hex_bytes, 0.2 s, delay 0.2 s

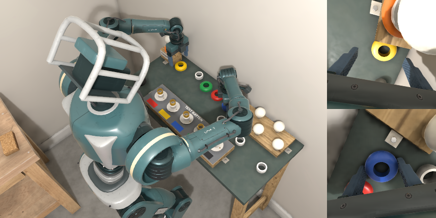R 176 1181 849, 8 100 -1, -9 0 -100, 61. L -46 1131 1125, 0 100 0, 76 0 65, 90. Base. Camera 1195, -9 81 58, 99 11 0

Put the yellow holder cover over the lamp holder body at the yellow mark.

8008037C08008008007F67FB7FE8388008008002EC800800800
